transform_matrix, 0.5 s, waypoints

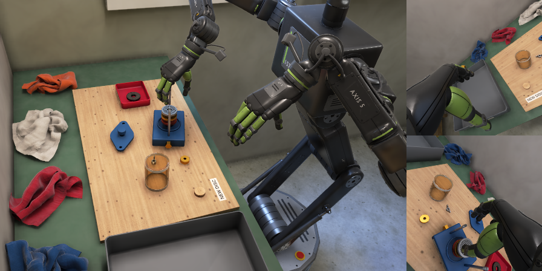R 471 -71 205, 2 -1 -100, 95 31 2, 62, tips 15 8 125, 24 85 125, 6 86 126, -10 40 66, -22 39 60. L 401 303 372, 0 0 -100, -100 0 0, 96, tips 15 12 123, 21 -106 124, 4 -106 125, -13 -107 122, -28 -104 102. Base. Camera 778 849 926, -31 -67 -67, -94 34 9
right matrix: -0.311 0.950 0.023 0.471 0.950 0.311 -0.008 -0.071 -0.015 0.019 -1.000 0.205; gripper: 0.062; thumb: 0.015 0.008 0.125; index: 0.024 0.085 0.125; middle: 0.006 0.086 0.126; ring: -0.010 0.040 0.066; little: -0.022 0.039 0.060
left matrix: -0.001 -1.000 -0.002 0.401 -1.000 0.001 0.001 0.303 -0.001 0.002 -1.000 0.372; gripper: 0.096; thumb: 0.015 0.012 0.123; index: 0.021 -0.106 0.124; middle: 0.004 -0.106 0.125; ring: -0.013 -0.107 0.122; little: -0.028 -0.104 0.102
base: 0.000 0.000 0.000

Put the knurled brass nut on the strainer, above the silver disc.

right matrix: -0.310 0.950 0.023 0.466 0.951 0.310 0.008 0.001 0.001 0.024 -1.000 0.163; thumb: 0.015 0.009 0.125; index: 0.024 0.086 0.125; little: -0.021 0.039 0.059
left matrix: 0.000 -1.000 -0.001 0.401 -1.000 0.000 0.001 0.303 -0.001 0.001 -1.000 0.371
